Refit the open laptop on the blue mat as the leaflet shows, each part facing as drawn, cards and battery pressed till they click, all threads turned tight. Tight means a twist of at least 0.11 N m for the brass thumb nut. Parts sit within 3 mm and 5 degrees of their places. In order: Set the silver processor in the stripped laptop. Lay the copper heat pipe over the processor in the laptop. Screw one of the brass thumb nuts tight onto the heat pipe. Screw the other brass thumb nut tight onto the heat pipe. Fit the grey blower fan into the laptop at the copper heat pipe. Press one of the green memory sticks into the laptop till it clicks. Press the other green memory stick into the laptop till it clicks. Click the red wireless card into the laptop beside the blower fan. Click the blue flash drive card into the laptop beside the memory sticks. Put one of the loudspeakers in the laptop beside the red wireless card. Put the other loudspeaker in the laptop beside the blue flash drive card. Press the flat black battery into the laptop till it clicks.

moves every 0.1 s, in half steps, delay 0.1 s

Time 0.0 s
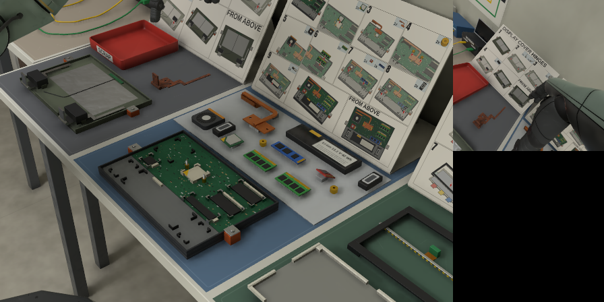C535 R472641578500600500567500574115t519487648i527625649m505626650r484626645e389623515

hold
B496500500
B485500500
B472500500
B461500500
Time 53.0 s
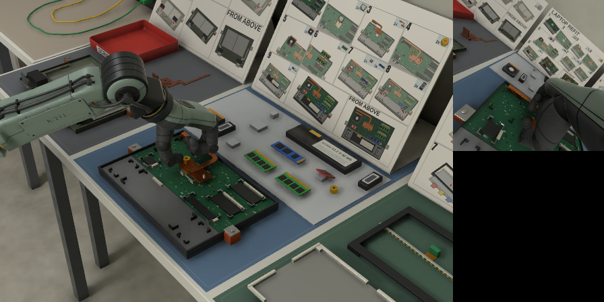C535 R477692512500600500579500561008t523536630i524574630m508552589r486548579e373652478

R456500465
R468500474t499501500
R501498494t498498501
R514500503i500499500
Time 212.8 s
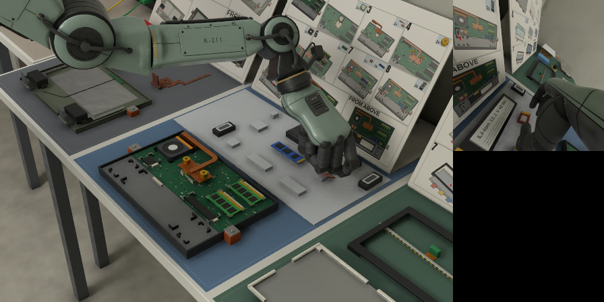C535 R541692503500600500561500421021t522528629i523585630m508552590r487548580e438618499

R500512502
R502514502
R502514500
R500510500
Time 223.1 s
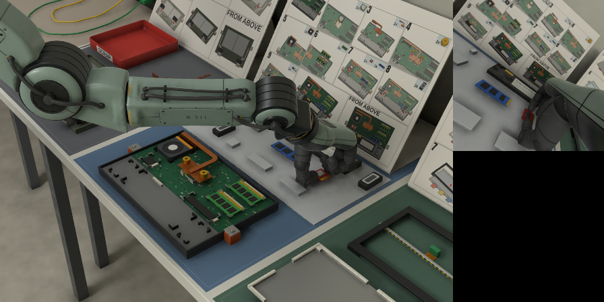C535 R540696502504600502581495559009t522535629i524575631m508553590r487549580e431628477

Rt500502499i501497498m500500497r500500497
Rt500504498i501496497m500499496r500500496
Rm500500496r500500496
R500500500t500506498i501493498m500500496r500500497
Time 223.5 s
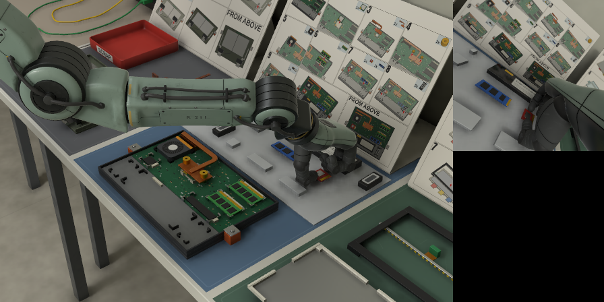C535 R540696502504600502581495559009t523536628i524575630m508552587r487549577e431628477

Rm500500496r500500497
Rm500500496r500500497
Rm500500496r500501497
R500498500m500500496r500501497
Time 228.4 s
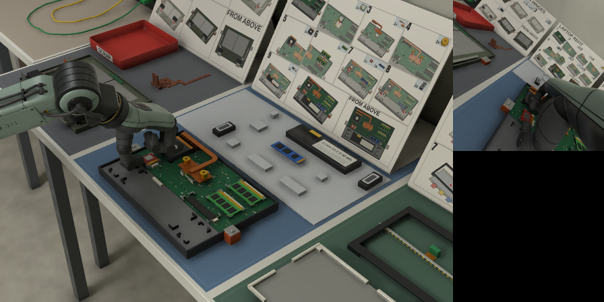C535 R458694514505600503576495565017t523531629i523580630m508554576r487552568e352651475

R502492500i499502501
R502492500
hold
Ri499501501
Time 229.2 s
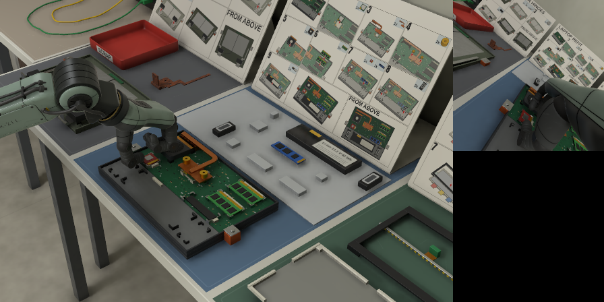C535 R458692514505600503576495565013t523534629i523579631m508552587r487548577e352651475

hold
Rt499501500i500498500
Rt500502500i500499500
Rt500502500
Rt500499499i500498499
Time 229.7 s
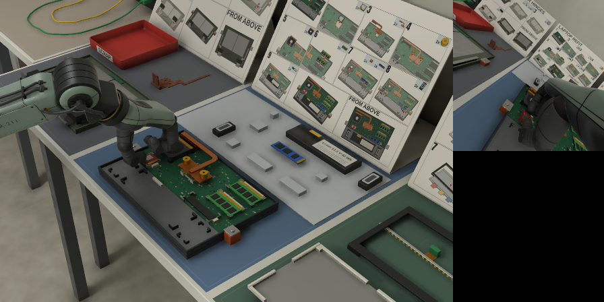C535 R458692514504600503576495565006t522538629i524573631m508552590r487549580e353651475

Rt500501498i500496498m500500498r500500498
Rt500499500i499500500m499500500r500499500
Rt500502500i500499500m500500499r500500499
Rt500504499i500497499m500500497r500501497
Rt500502500i500501500m500500501r500500501
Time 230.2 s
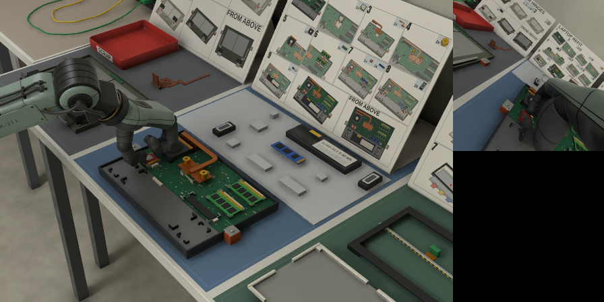C535 R458692514504600503576495565004t522538628i524571630m508552589r487548579e352651475

Rt500500501
hold
R500504500i500501501
R500508500
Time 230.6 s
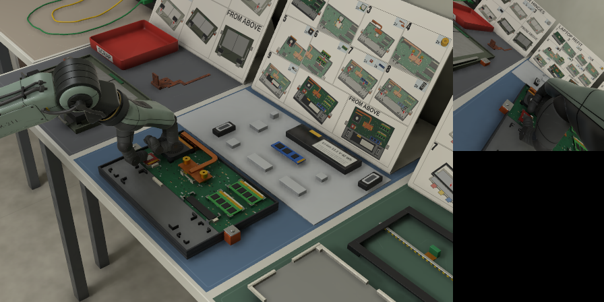C535 R458692514504600503576495565003t522540629i524572630m508552590r487548580e352651475

R500512500
R500514500
R500516500
R500518500
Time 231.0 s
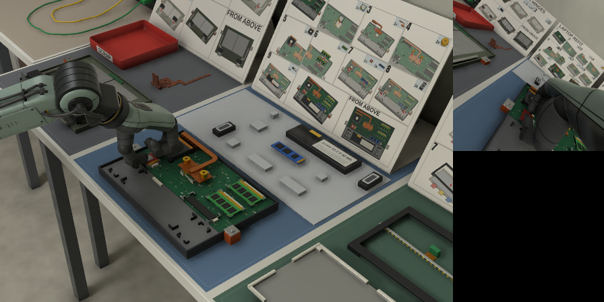C535 R458694514505600503576494565003t522540628i524572631m508552590r487548580e352651475

R500522500
R500524500i499500501
Rt500500502i500499500m500500499r500500499
Rt500502501i500497500m500500497r500501497
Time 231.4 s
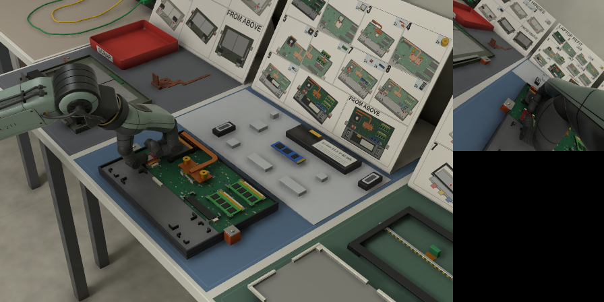C535 R458694514505600504576493564002t522541626i524572629m508552590r487548580e352651475

Rt501504500i501495499m500500496r500500496
Rm500500496r500500496
R500522500i500498500m500500496r500500497
Rt501501501m500500496r500500497
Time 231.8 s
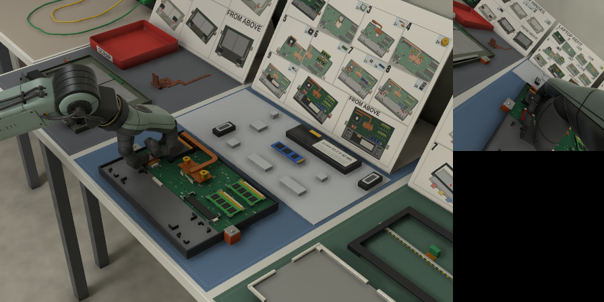C535 R459695514506600504576493564000t522543625i525569628m508552585r487548575e352651475

Rt501500502i500500501m500500496r500500497
Ri500501501m500500496r500501497
Rt500499503m500501497
R498518500t500498503i499502502m500500499r500501499
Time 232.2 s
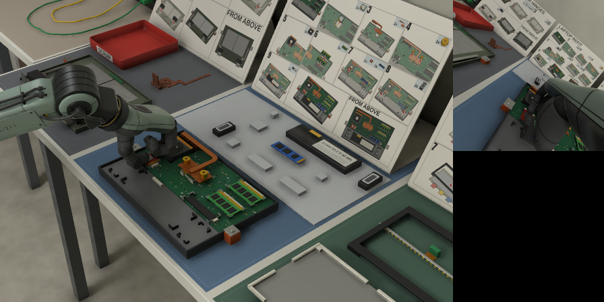C535 R459695514506600504576493565000t522543625i525569628m508553580r487549572e352651475

R500496500t500496503i499504502m500500502r500500501
R508472501t500492504i499507502m500499506r500499505
R540460503t500491502i499509501m500500507r500499507
R574466506t500493501m500500507r500499507
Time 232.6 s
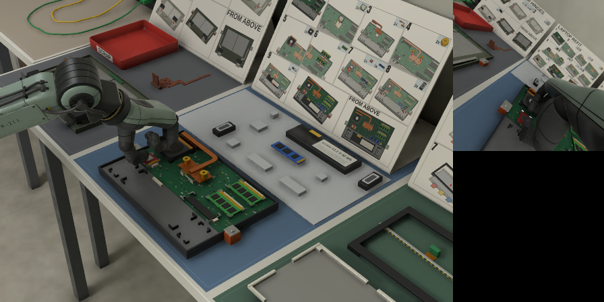C535 R460691514505600503576494565006t522538628i524575630m508552583r487549574e353651475

R594482508500502502500m500500505
R600494509
R600498509500502500500
R598498508500502498500
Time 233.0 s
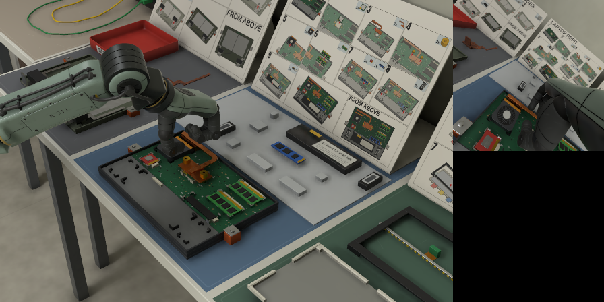C535 R481688516503600503577496564014t522533629i523580631m508552589r487548580e373651478

R598498508500502498500
R600500509500504498500
R600500509
R598500508
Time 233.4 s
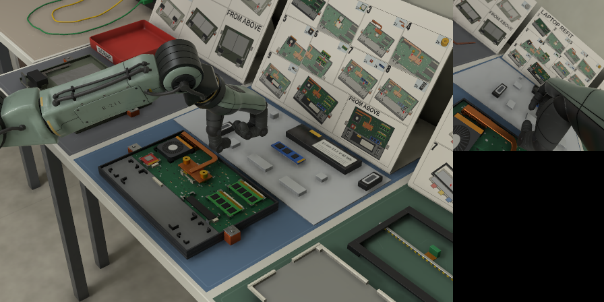C535 R505688518503600503578496562014t522533629i523580631m508552590r487548580e399646482

R594502508501502496500
R586508508
R562520506
R536530503500502498500
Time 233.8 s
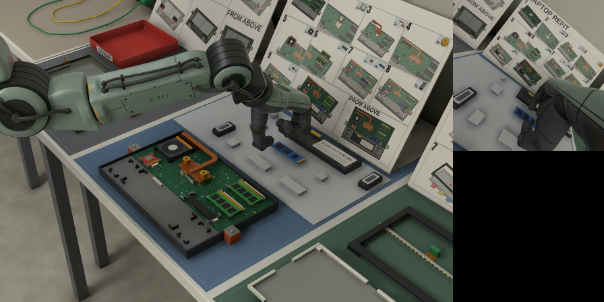C535 R523689520503600503579495562014t522533629i523580631m508552590r487548580e413640483

R514524501
hold
hold
hold
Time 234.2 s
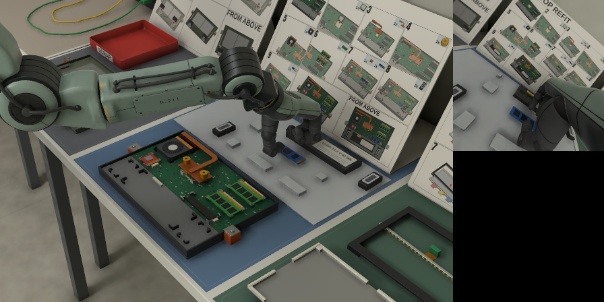C535 R526692520504600503579495561014t522533629i523580631m508552590r487548580e418637484

hold
hold
R500506498
R500512498498500500500
R500516500
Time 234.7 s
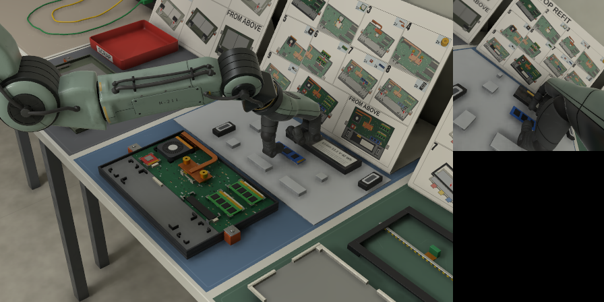C535 R526693520504600503579495561014t522533629i523580631m508552590r487548580e417637484

R500514500
R500510500
R500508500
hold
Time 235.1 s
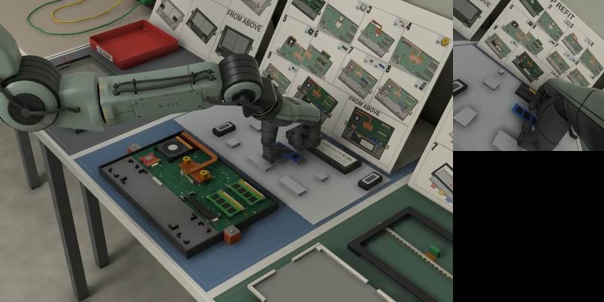C535 R526696520504600503579495561014t522533629i523580631m508552590r487548580e417637484

R500500500
Rt500502500i500498500
Rt500505500i500495500
hold
Ri501495500
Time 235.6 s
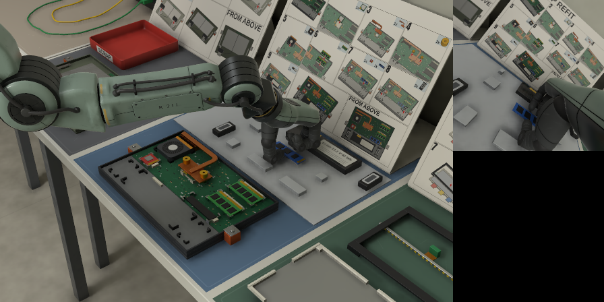C535 R526697520504600503579495561011t522535629i523578631m508552590r487548580e417637484

Rt500502500i501495500
Ri501495500
Rt500498499i500499499
Rt500501498i500498498m500500498r500500498
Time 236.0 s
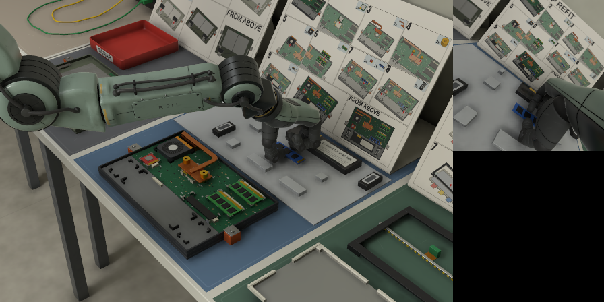C535 R526696520504600503579495561006t522537629i524573631m508552590r487548580e417637484

Ri500498498m500500496r500500496
Rt500504499i500497499
Ri501496499m500500496r500500496
Rm500500496r500500497
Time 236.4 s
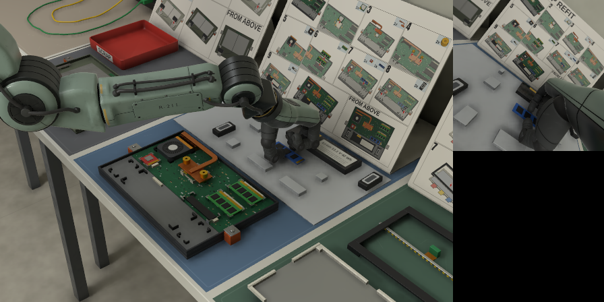C535 R526697520504600503579495561006t522537628i524572630m508552586r487548576e417637484

Rt501504499m500500496r500500497
R500498500i501495498m500500496r500501497
R496480497
R490462490
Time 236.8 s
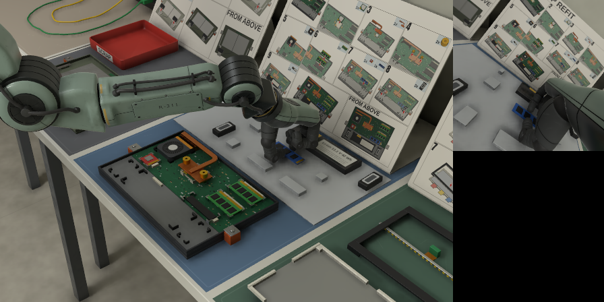C535 R526696520504600503579495561006t523537629i524572631m508552581r487549572e417637484

R469460470i500495498m500501499r500502499
R447468447
R433484432
R428494427
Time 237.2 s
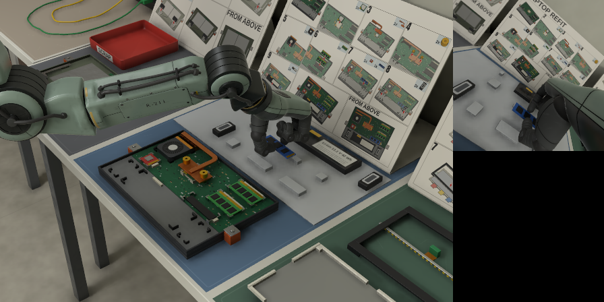C535 R519689514505600503579495561006t523537629i524572631m508553579r487551571e410641481

R426500427
R426502427i501496498m500500501r500499501
R425502425
R427502425
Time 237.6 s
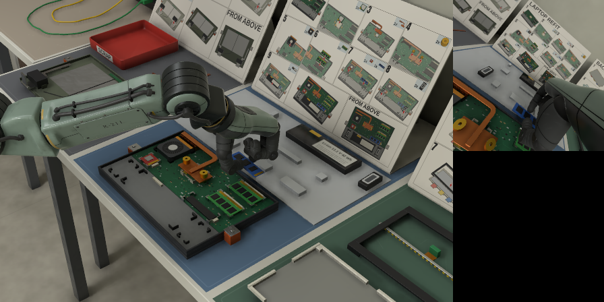C535 R503688497505600503579494561006t523537629i524572631m508553579r487551571e395647476

R430506428
R435510435
R452520452
R471528470
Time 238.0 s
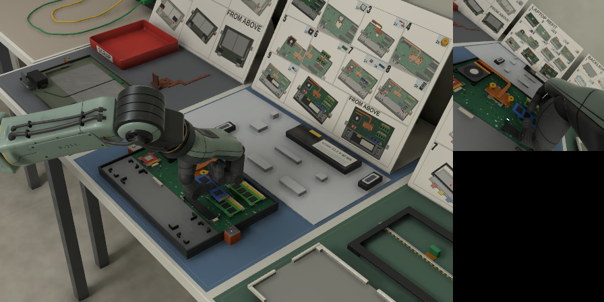C535 R488688482505600503579494561006t523537629i524572631m508553580r487550571e381650474

R488520486
hold
R500502500
hold
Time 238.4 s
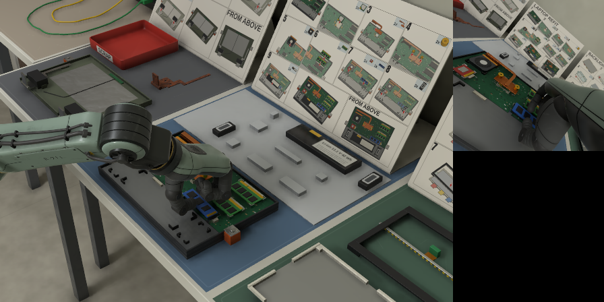C535 R484692478505600503579495561006t523537629i524572631m508553580r487550571e378651474

hold
hold
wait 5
R502500502500496500500
R504502503500492500500
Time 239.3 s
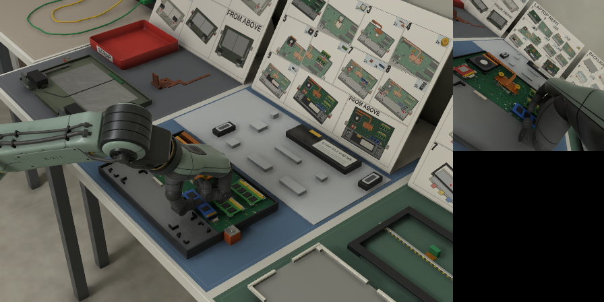C535 R484692478504600503579495561006t523537629i524572631m508553580r487550571e379651474

R502506500500494500500
R500508500
R500506500
R500504500t499503499m500500501
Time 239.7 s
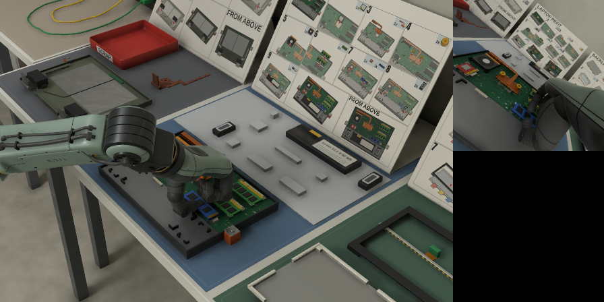C535 R485694478504600503577495564006t523537629i524572631m508553580r487550571e380651473

Rt500501500i500499500
Rt500499500i500501500m500500499
Rm500500499
Rt500498500i500501500
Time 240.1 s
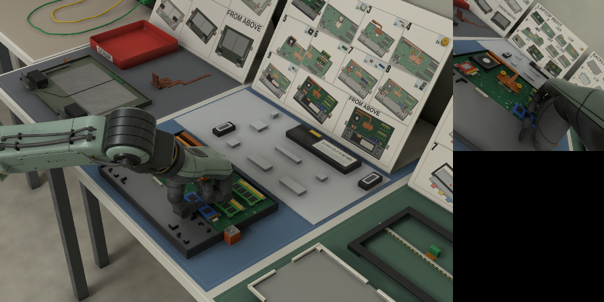C535 R485694478504600503577495564006t523537629i524572631m508553580r487550571e379651473

Ri500502500
Rt500496501i499504500
Rt500494501i499504500
Rt500494501
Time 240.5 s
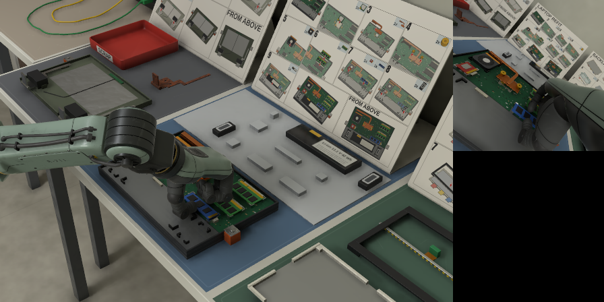C535 R485694478504600503577495564009t523535628i524574631m508553580r487550571e379651473

Rt500495501
R500500500
R500494500
R500490500
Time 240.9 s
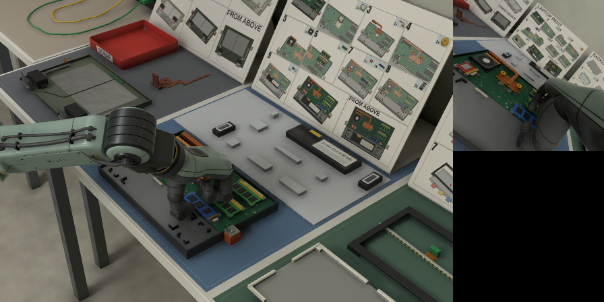C535 R485694478504600503577495564016t523530629i523577631m508553580r487550571e380651473

R500490500t500502500i500502500m500500503r500499502
R500496500t500504499i500502499m500499506r500499505
Rt500504499m500500507r500499506
Ri500497500m500500507r500499506
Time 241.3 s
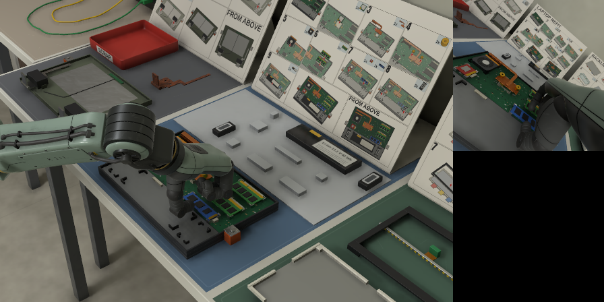C535 R484692478504600503577495564015t523531629i523579631m508553583r487549574e380651473

Rt499504500i500495500
Rt500504500r500500502
Rt500504500i501495500
Rt500503500
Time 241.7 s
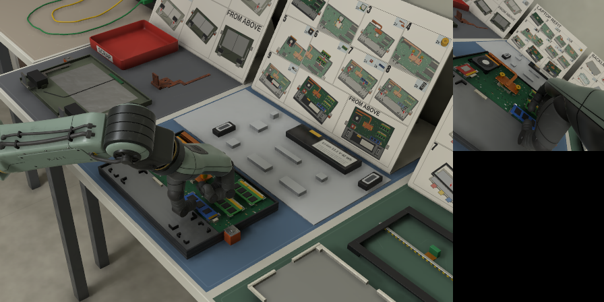C535 R485692478504600503577495564009t522535629i524575631m508553590r487548580e380651473

hold
Rt500502500
Rt500503500i500499500
hold
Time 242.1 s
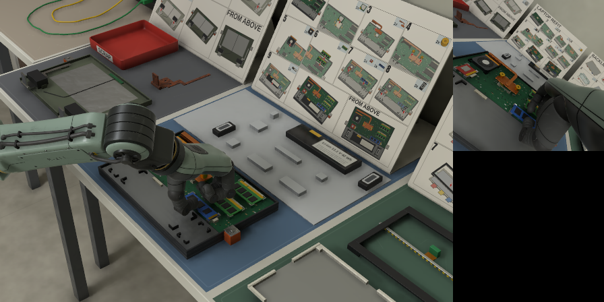C535 R485692478504600503577495564004t523539629i524571631m508553590r487548580e380651473

Rt500500499i500498499m500500499r500500499
Rt500502498i500496498m500500497r500500497
Rt500499500i499500500m499500500r499500500
Rt500501501i500502501m500500501r500500501
hold
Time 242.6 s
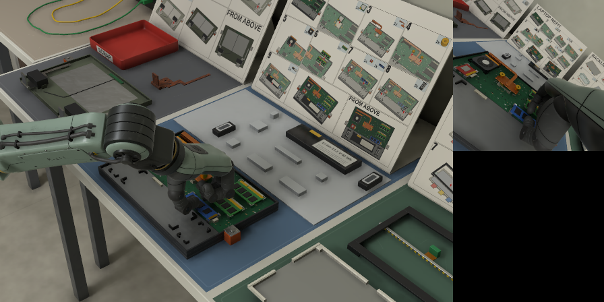C535 R485692478504600503577495564000t523541628i525569630m508553588r486548578e380651473

Ri500501500
hold
R500504500
R500508500
R500512500
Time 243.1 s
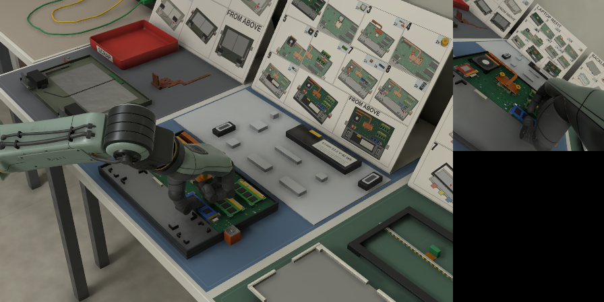C535 R485693478504600503577495564001t523542629i524571630m508553589r487548580e380651473

R500512500
R500516500
R500518500
R500520500t500498501
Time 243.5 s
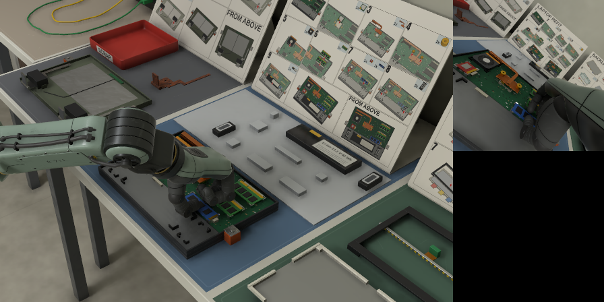C535 R485694478505600503577495564000t523542627i524571630m508553589r487548580e380651473

R500524502t500501501i500498500m500500499r500500499
Rt500503500i500496499m500500496r500500496
R500522500t500504500i500495499
Rm500500496r500500496
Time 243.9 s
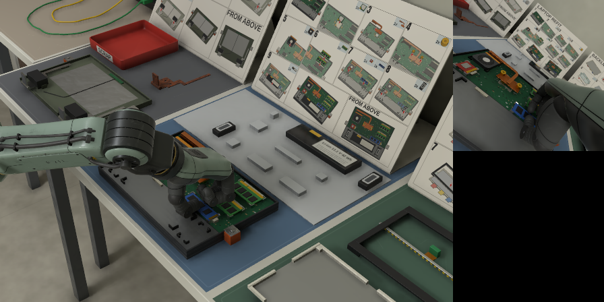C535 R485695478505600503577494564000t522543625i525569628m508553587r487548577e379651473

Rt500501502i500499501m500500496r500500497
Rm500500496r500500497
hold
Rm500500498r500501498
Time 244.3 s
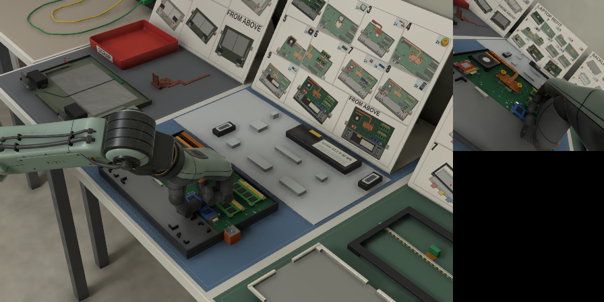C535 R485695478505600503577494564000t522544625i525568628m508553582r487548573e380651473

hold
hold
R500494502t500500502r500501500
R499470506500502502500t500499502i499501501m500500502r500500502
R505460529500520500500t500494502i499505501m500498504r500499505
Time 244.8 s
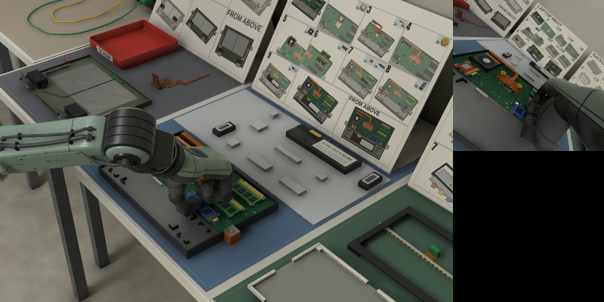C535 R485693478504600503577495564000t522544627i525568629m508553580r487550572e380651473

R506464554500538502500t500488503i498512501m500498506r500499507
R506480566500546502500t500489503m500498505r500499506
R508492567500546500500t500494501m500501505
R509498563500544500500t500498499
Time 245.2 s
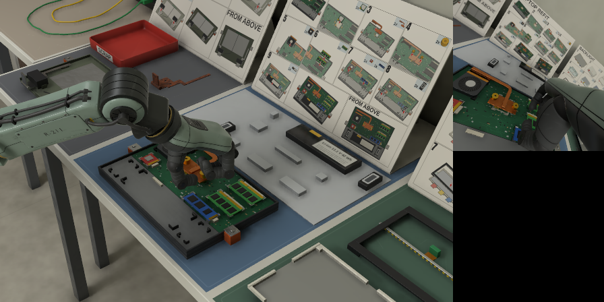C535 R486687490503600501592497540013t522533630i523580630m508550587r487548579e376651476

R509500561500544500500
R509500563500544500500
R508500565500544500500
R508500565500544500500
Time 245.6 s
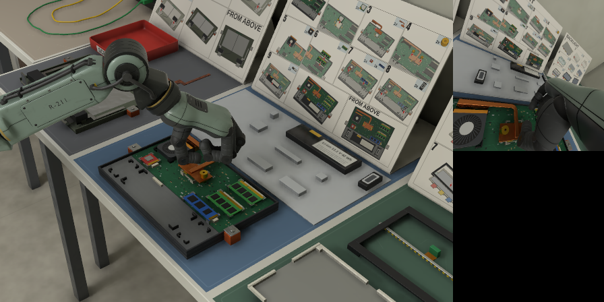C535 R488687503503600499600497507015t522532628i523580630m508552589r487548580e374651478

R508500565502546502500
R510500567502548502500
R511500571502550500500
R511500573502552500500
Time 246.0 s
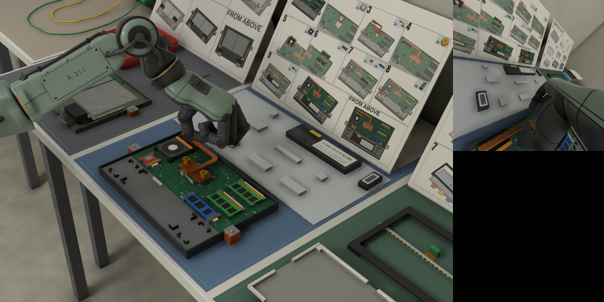C535 R489687518502600499596498471015t522532628i523580630m508552589r487548580e382650484

R509500573502552502500
R511502573502552502500
R511506571502552502500
R510512567502548502500
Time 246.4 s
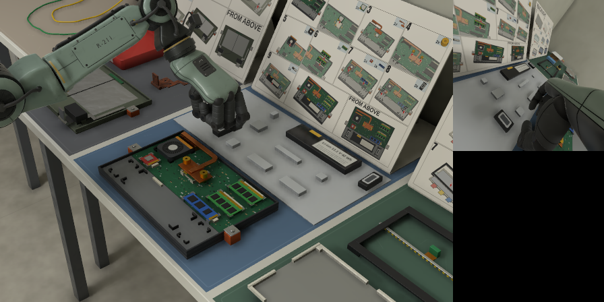C535 R491687534501600500576499435015t522532628i523580630m508552589r487548580e395645498

R505524548500532502500
R503532525500516502500
R500524508
hold
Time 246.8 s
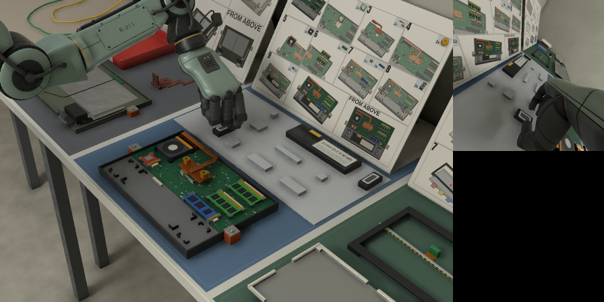C535 R492693543500600499561500421015t522532628i523580630m508552589r487548580e404638510

hold
hold
hold
hold
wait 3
